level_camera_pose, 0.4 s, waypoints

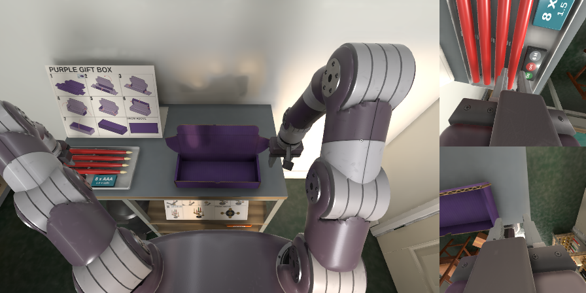R 205 653 386, -1 100 0, 100 1 0, 40. L -571 716 404, -13 99 8, -2 8 -100, 22. Base. Head 0 55. Camera 770, 0 82 57, 100 0 0
R551663347499600500600501500040 L357679351487599508498508400022 B500500500 E500500

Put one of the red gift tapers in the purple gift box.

R551663347499600500600501500041 L356679351486599509495509400022
